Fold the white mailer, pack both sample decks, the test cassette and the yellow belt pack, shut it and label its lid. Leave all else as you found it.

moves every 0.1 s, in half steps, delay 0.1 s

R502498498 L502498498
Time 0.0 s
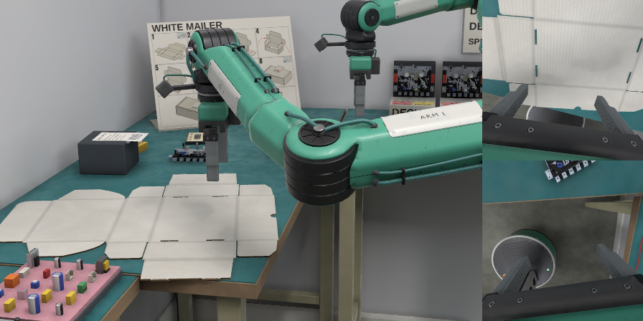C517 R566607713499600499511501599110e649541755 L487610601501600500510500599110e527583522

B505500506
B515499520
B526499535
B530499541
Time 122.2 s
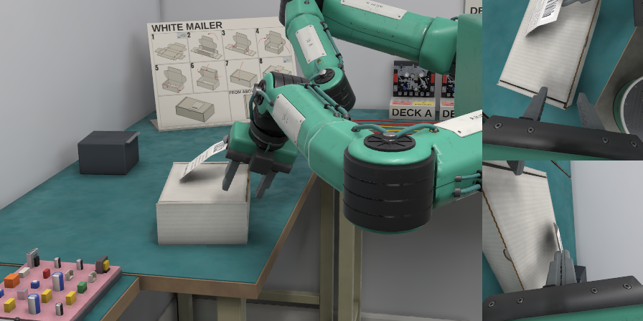C517 R490602618409542503458409501000e533547703 L498614585467584544594530513050e542575473

R508532501e493518493
R508528499e492518495
R510528499498500500500e493520493
R510524501
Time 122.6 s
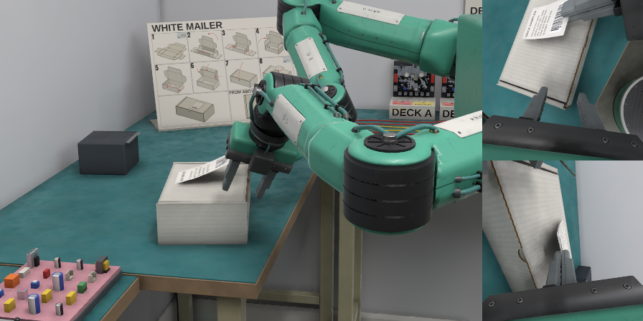C517 R491609618409542503458409501000e532550701 L498614585467584544594530513050e542575473

R508522501500500500514
R506514501500500500509
hold
hold
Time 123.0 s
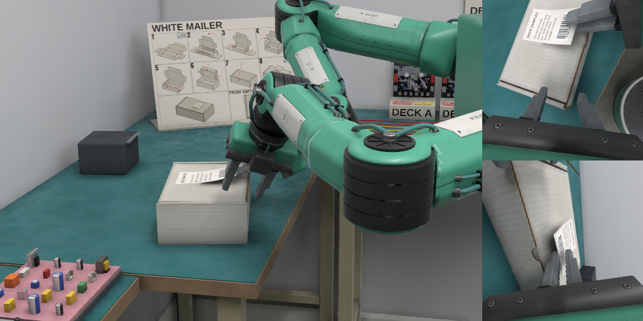C517 R492613618409542503458409501014e531553701 L498614585467584544594530513050e542575473

hold
hold
R504494500500500498500
R524476500501500488500
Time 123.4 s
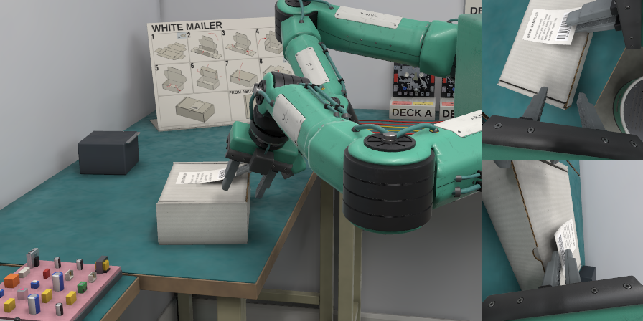C517 R492613618410543503458409501008e531552701 L498614585467584544594530513050e542575473

R538460500500500478492
R500462500499500472500
R443478503499500470500e520474524 L502500500
R409498503499500472500e512486517 L500510502
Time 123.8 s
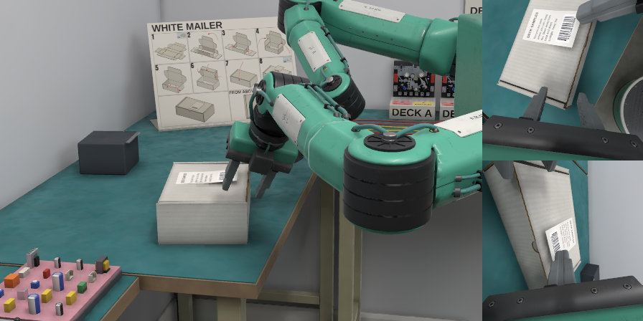C517 R494606618417556502444417501000e535546705 L498614585467584544594530513050e542575473

R405510503499500474500 L500520502
R407518503501500474500 L502522500
R419524502500500476500 L504522500
R447532503499500486500
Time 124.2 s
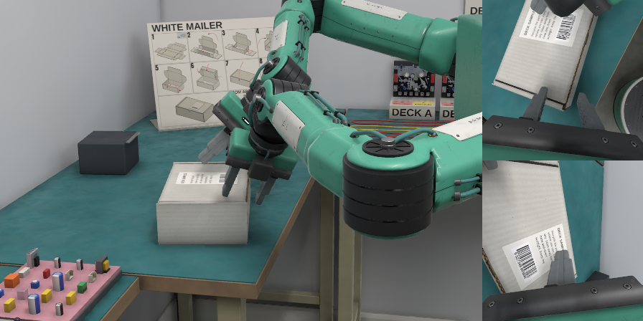C517 R472609619432573502427432502000e534547704 L498619586467584544594530513050e542578473

R480534502 L502504500
R520524502
R550508499e503500508
R562500498e505492509
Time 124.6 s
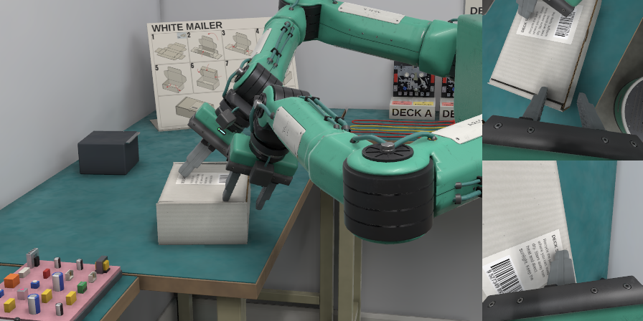C517 R472614619433574502426433502000e534550704 L498619586467584544594530513050e542578473

R564500498e504494504
R564500500500500500500e504498504
R564500500e503498506
R564500500e502500502
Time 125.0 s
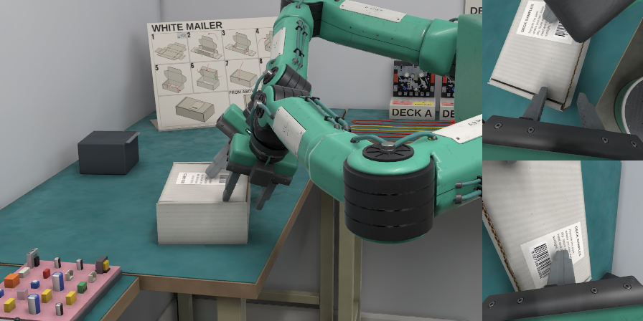C517 R485615618433574502426433502000e535548706 L498619586467584544594530513050e542578473

R562494502500500500524e504496504 L502492500500500500504
R547464515e516480520 L501456490e505474492
R533436535500500500537e534466542 L501420474500500500516e512456481
R526430561e552466565 L501408448e530456463
